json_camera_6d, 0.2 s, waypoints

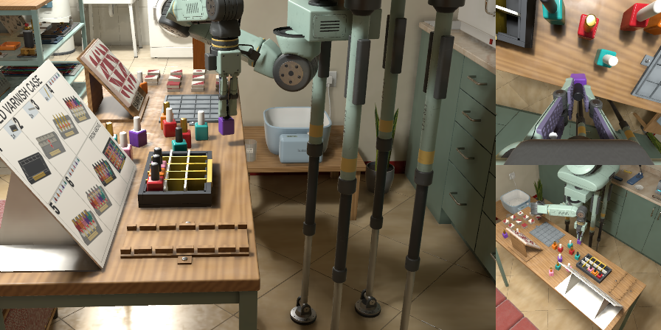R -54 -141 1485, 0 92 40, -33 -38 86, 15. Base. Camera 562, 1 -92 -40
{"arm": {"position": [-0.054, -0.141, 1.485], "rotation": [-0.943, 0.130, -0.305, -0.332, -0.379, 0.864], "gripper": 0.015}, "base": [0.000, 0.000, 0.000]}

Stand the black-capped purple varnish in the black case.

{"arm": {"position": [-0.062, -0.175, 1.456], "rotation": [-0.952, 0.120, -0.283, -0.307, -0.382, 0.872], "gripper": 0.007}, "base": [0.000, 0.000, 0.000]}
